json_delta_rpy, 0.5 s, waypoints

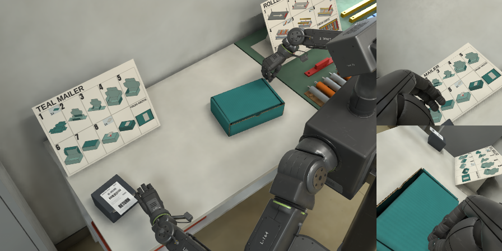R 512 -302 142, 2 5 -100, 43 90 5, 0, tips 12 36 104, 17 43 106, 3 41 105, -10 42 103, -23 44 92. L 480 391 145, 62 -30 -73, -72 15 -67, 32, tips 12 -17 104, 18 -62 105, 4 -62 105, -11 -62 102, -23 -64 92. Base. Camera -181 819 1391, 47 -44 -76, -72 -69 -5

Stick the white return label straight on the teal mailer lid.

{"right": {"position": {"x": 0.2, "y": -0.2, "z": -0.1}, "grip": 0.01, "thumb": {"thumb_x": 1.3, "thumb_y": 6.9, "thumb_z": -2.3}, "index": {"index_x": -0.5, "index_y": -5.7, "index_z": -2.0}, "middle": {"middle_x": 0.2, "middle_y": -1.6, "middle_z": -0.8}, "ring": {"ring_x": 0.0, "ring_y": -0.1, "ring_z": 0.0}, "little": {"little_x": 0.0, "little_y": 0.5, "little_z": 0.0}}, "left": {"position": {"x": 10.1, "y": 67.8, "z": -24.5}, "rotation": {"roll": 4.0, "pitch": -10.9, "yaw": 16.3}, "thumb": {"thumb_x": 0.1, "thumb_y": 0.4, "thumb_z": -0.2}, "index": {"index_x": -0.2, "index_y": -0.4, "index_z": -0.1}, "middle": {"middle_x": 0.0, "middle_y": -0.1, "middle_z": 0.0}, "ring": {"ring_x": 0.0, "ring_y": 0.1, "ring_z": 0.0}, "little": {"little_x": 0.1, "little_y": 0.1, "little_z": 0.0}}, "base": {"forward": 0.1, "left": -0.1, "turn_left": 0.0}}
